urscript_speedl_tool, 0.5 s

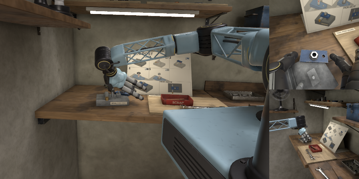R -58 273 1047, 27 71 65, 93 0 -38, 105, tips 0 -65 176, 30 125 157, 0 63 178, -30 124 157. Base. Camera 326, 1 24 97, 100 -4 0

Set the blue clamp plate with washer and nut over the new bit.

speedl(in_tool([0.000, 0.002, 0.000, 0.00, 0.00, 0.00]), a=5)
rq_move(135)
set_thumb([0.000, 0.025, 0.000])
set_index([0.000, 0.000, 0.000])
set_middle([0.000, -0.035, 0.000])
set_ring([0.000, 0.000, 0.000])
set_base([0.000, 0.000, 0.000])
